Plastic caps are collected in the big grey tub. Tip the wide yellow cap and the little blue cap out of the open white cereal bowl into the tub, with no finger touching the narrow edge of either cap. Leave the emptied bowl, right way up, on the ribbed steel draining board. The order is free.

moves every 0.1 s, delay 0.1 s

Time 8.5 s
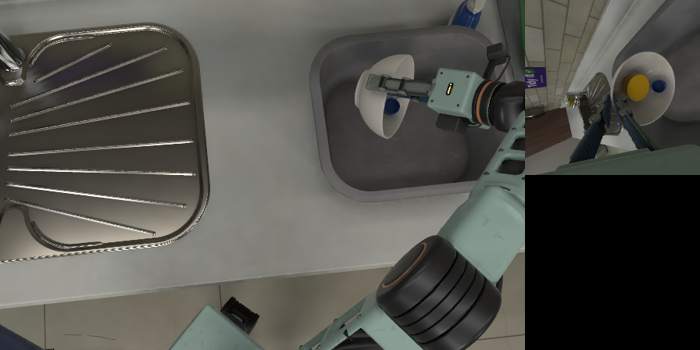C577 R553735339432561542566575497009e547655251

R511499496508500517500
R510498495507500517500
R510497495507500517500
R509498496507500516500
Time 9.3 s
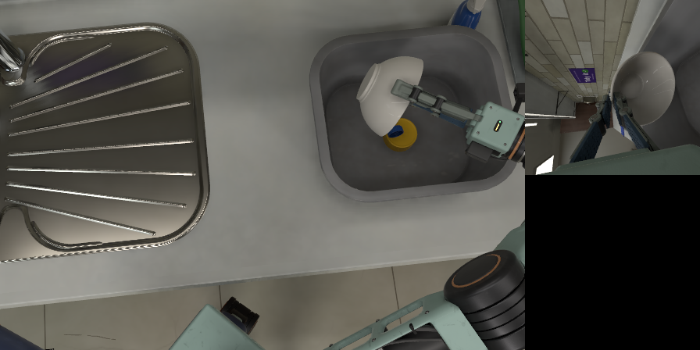C577 R562735336414512549523596516009e569678250

R504500498504500508500
hold
R501499500501500502500
hold
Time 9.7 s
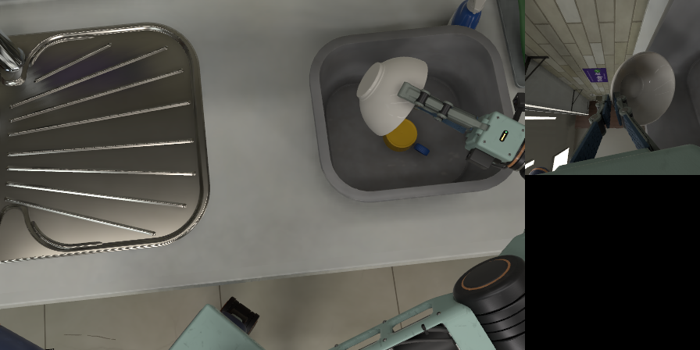C577 R564735335413500550512597521009e573685250

hold
hold
hold
hold
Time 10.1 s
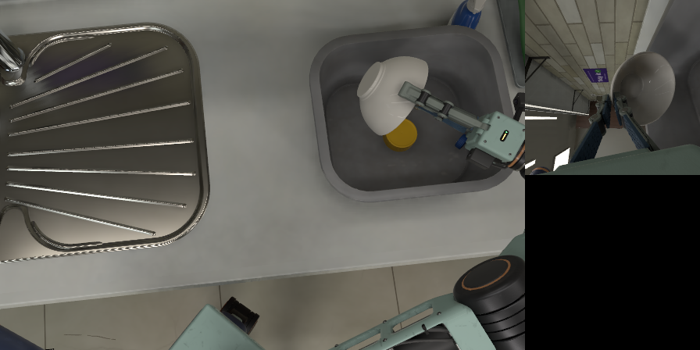C577 R564735335413499550511597521009e573685250

hold
R500499499501500501500
hold
R498498500500500500500
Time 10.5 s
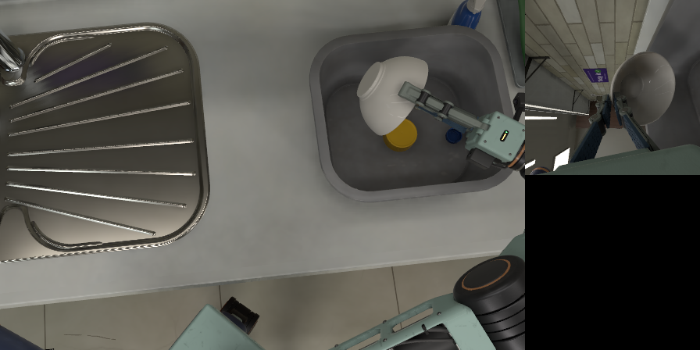C577 R564735335413499550511597521009e574685250

R491491501499498497500
R483483501498497493500
R473479502496496490500
R465478501495495488500
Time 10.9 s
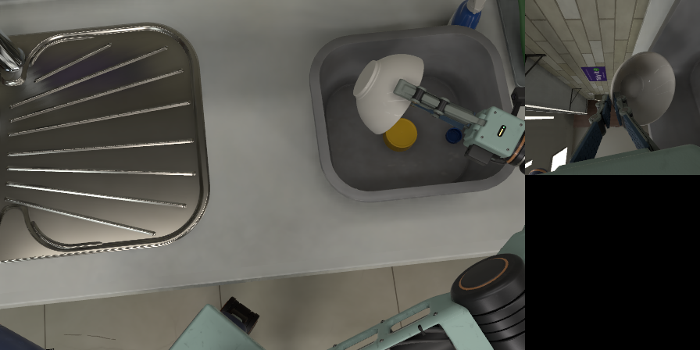C577 R561732335412504548516597520009e570679250

R457479502496494487500
R452482501496493486500
R449486501496492485500
R448490501496493484500
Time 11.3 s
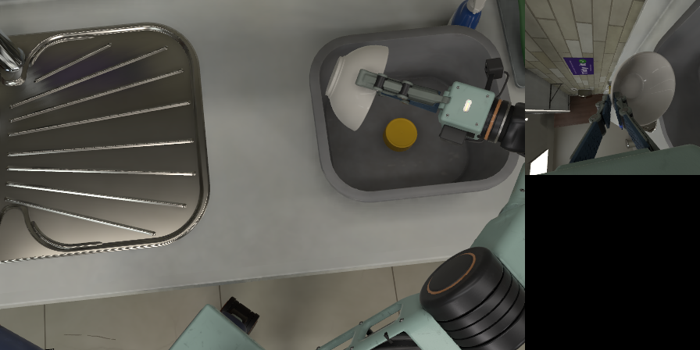C577 R543723336412525540533593514009e556661249

R447494500496493484500
R447497499496493485500
R447500499497493485500
R448502498498493484500
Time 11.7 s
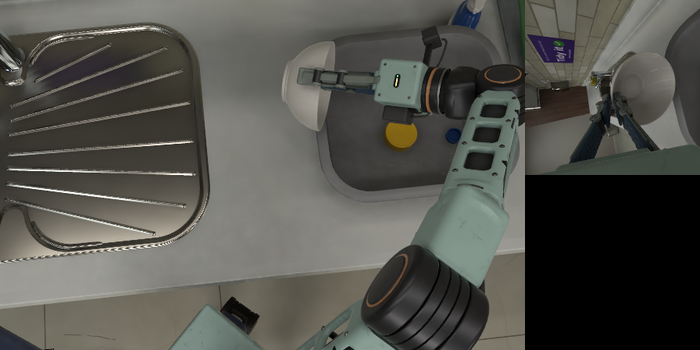C577 R520720337417549528553583513009e538648248

R448504497498493484500
R448505497498494484500
R448508498499494484500
R448510497500493484500
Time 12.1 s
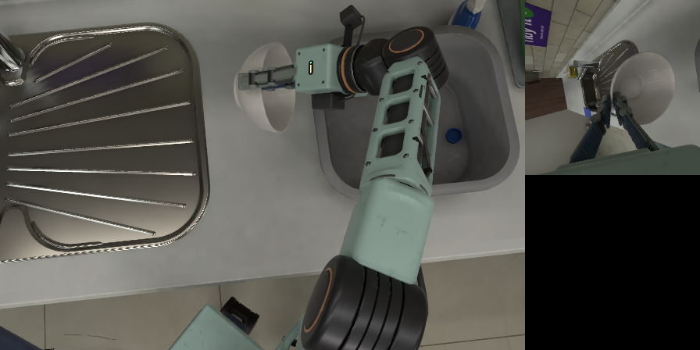C577 R497722336429568518571569516009e523641245

R449512496500493484500
R451513496500494484500
R451514496501493483500
R450516495501493483500
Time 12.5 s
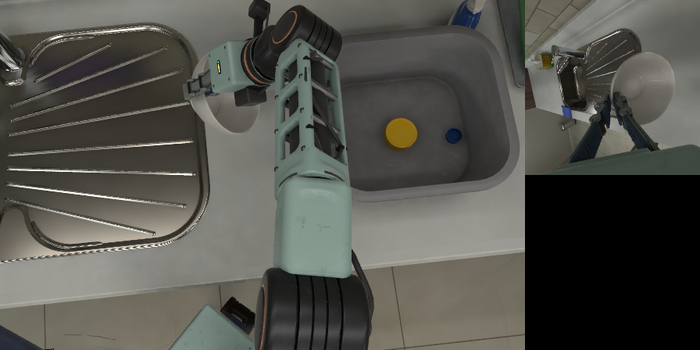C577 R475728335447584511584549523009e511638245

R451518496502493483500
R452520496502493484500
R454521495502494484500
R454523495503494484500
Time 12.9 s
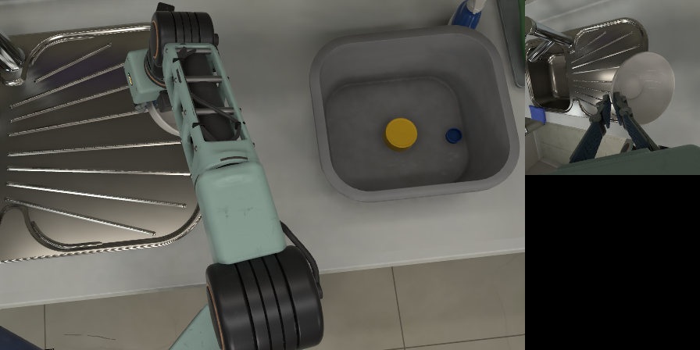C577 R453736333470595508591526533009e501639249

R454525495504493484500
R456527495504493484500
R459530495504493483500
R460532495505493483500
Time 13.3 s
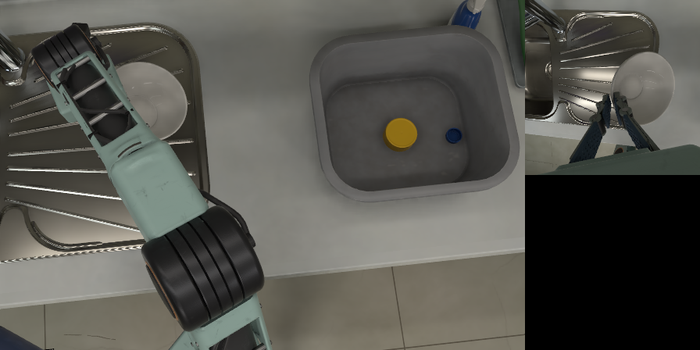C577 R431749331497599510590498543009e481648260

R462534495505493484500
R465535495505493485500
R470536496505494487500
R475535497504494489500
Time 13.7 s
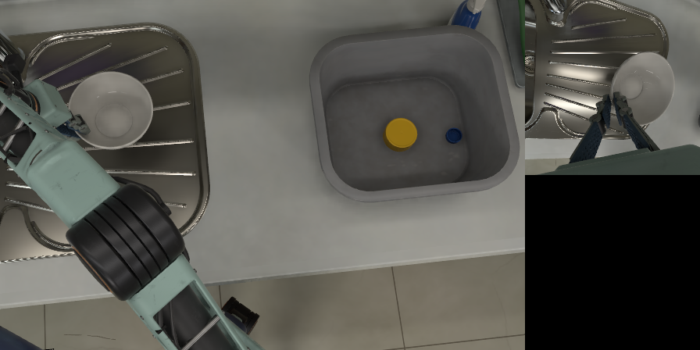C577 R417762329517597516583477551009e465657265

R481532498503496494500
R485529498
R491525499501499500500
R495520500
